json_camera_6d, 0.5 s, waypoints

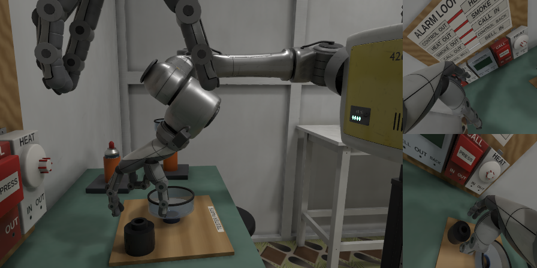R -121 147 562, -1 98 20, -98 -4 17, 73, tips 11 6 134, 26 95 136, 7 96 136, -11 43 71. L -54 -52 253, 0 98 19, 98 -4 21, 104, tips 9 10 133, 25 -112 135, 7 -113 135, -11 -113 131. Base. Camera 347, 1 -98 -19
{"right": {"position": [-0.121, 0.147, 0.562], "rotation": [-0.174, 0.193, -0.966, -0.985, -0.039, 0.170], "gripper": 0.073, "thumb": [0.011, 0.006, 0.134], "index": [0.026, 0.095, 0.136], "middle": [0.007, 0.096, 0.136], "ring": [-0.011, 0.043, 0.071]}, "left": {"position": [-0.054, -0.052, 0.253], "rotation": [-0.216, -0.191, 0.957, 0.976, -0.039, 0.213], "gripper": 0.104, "thumb": [0.009, 0.010, 0.133], "index": [0.025, -0.112, 0.135], "middle": [0.007, -0.113, 0.135], "ring": [-0.011, -0.113, 0.131]}, "base": [0.000, 0.000, 0.000]}

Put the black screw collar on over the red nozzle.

{"right": {"position": [-0.121, 0.190, 0.570], "rotation": [-0.174, 0.193, -0.966, -0.985, -0.040, 0.170], "gripper": 0.057, "thumb": [0.013, 0.015, 0.134], "index": [0.026, 0.086, 0.136], "middle": [0.007, 0.086, 0.136], "ring": [-0.011, 0.043, 0.071]}, "left": {"position": [-0.054, -0.051, 0.253], "rotation": [-0.217, -0.190, 0.958, 0.976, -0.038, 0.213], "gripper": 0.104, "thumb": [0.009, 0.010, 0.133], "index": [0.025, -0.112, 0.135], "middle": [0.007, -0.113, 0.135], "ring": [-0.011, -0.113, 0.131]}, "base": [0.000, 0.000, 0.000]}
